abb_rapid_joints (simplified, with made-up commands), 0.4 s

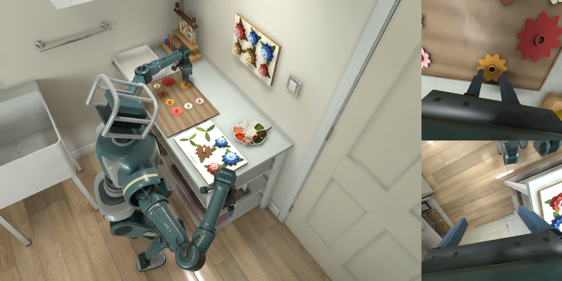R joints 109 81 -88 124 -75 105 -135, 330 -338 182, 0 1 -100, -1 100 1, 110. L joints 83 60 -80 41 84 -91 -13, 499 602 59, -1 0 -100, -11 99 0, 34. Torso joints 310. Base. Camera 35 -843 1335, 26 57 -78, 92 -39 2
T_ROB_R: MoveAbsJ [108.7,80.7,-88.0,124.5,-75.2,104.8,-134.8], v10, fine, tool0;
T_ROB_R: g_MoveTo 110.0;
T_ROB_L: MoveAbsJ [83.2,59.6,-79.8,40.9,84.4,-90.7,-12.9], v10, fine, tool0;
T_ROB_L: g_MoveTo 34.0;
Set_torso [310.2];
Set_base [0.0,0.0,0.0];

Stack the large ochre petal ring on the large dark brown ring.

T_ROB_R: MoveAbsJ [108.6,80.6,-88.0,124.4,-75.2,104.8,-134.7], v10, fine, tool0;
T_ROB_L: MoveAbsJ [78.4,58.7,-79.0,39.4,85.4,-86.6,-13.7], v100, fine, tool0;
Set_base [0.2,0.0,0.0];
